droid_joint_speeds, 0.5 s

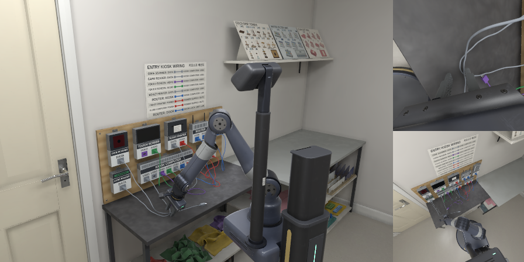R joints -57 41 104 -56 22 3, 368 353 39, 45 13 -88, 86 22 47, 32. Torso joints 442. Base. Camera -827 844 820, 85 -46 -27, -48 -88 0

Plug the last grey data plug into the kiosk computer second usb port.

[0.19, -0.24, -0.24, 1.49, 0.66, -1.32, 0.71, 0.000, 0.000, 0.000, 0.000]
